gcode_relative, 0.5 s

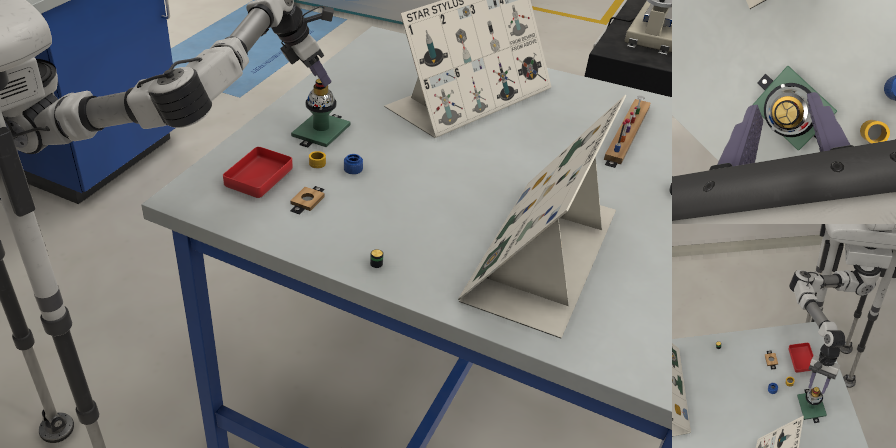R 838 -209 151, 45 -15 -88, -33 -94 0, 46. Base. Camera -259 -1387 978, 55 56 -62, 72 -70 1

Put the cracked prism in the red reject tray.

G91 G1 X0.3 Y0.7 Z-7.5 A0.0 B0.0 C0.0 S5.8
